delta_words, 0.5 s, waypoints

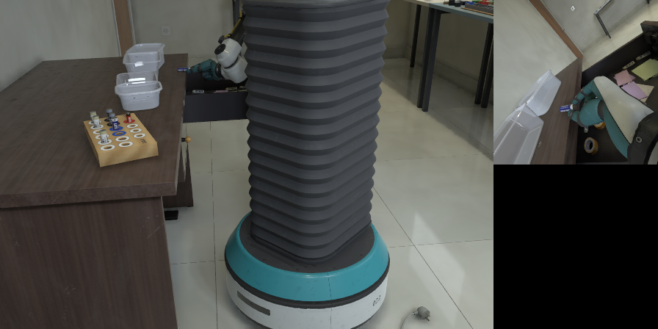R -218 402 1684, -96 21 16, 17 2 99, 2, tips 15 34 125, 16 59 126, 7 44 67, -10 41 60, -21 41 54. Base. Camera 1141, -1 42 91, 100 3 0

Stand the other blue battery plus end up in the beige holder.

R up 20 near 5 close 2t501506498i501495498m500500500r500500500l500500500 B500500500
